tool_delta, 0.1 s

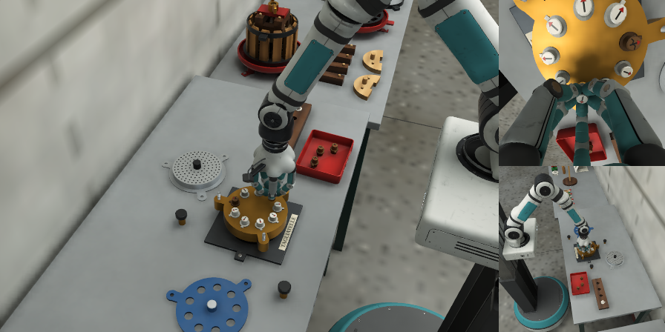R 71 915 866, 0 100 0, 5 0 100, 11, tips 0 -13 146, 13 -5 146, 8 11 146, -8 11 146, -12 -4 146. Base. Camera 1010, 1 69 72, 100 -2 0

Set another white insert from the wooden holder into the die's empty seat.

R500501500500500500489t500512493i483506490m491487491r510486490l517506489
